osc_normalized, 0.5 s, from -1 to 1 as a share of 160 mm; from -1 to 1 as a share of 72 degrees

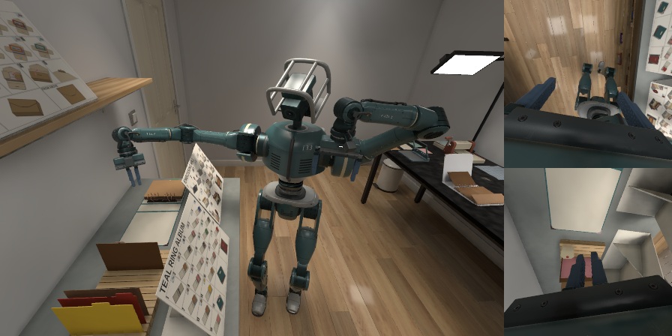R 373 -614 1103, 24 29 -93, -70 72 4, 12. L 309 161 1271, 1 0 -100, 0 -100 0, 110. Base. Camera 995 95 1649, -83 -26 -50, -31 95 2

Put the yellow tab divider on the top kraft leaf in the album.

[0.000, 0.000, 0.000, 0.000, 0.000, 0.000, 0.78, 0.000, 0.000, 0.000, 0.000, 0.000, 0.000, -1.00, 0.666, 0.237, 0.200]
